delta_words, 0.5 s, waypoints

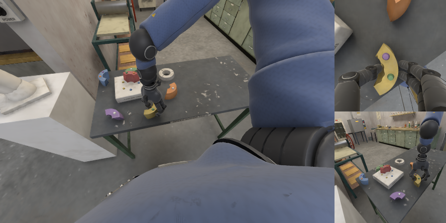R -79 537 373, 0 100 0, 85 0 -53, 41, tips 0 -32 177, 15 32 178, -15 32 178. Base. Camera 577, 0 83 55, 100 0 0

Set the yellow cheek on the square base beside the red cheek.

R up 5 tipaway 0 close 31t500532488i500473492m500474492 B500500500
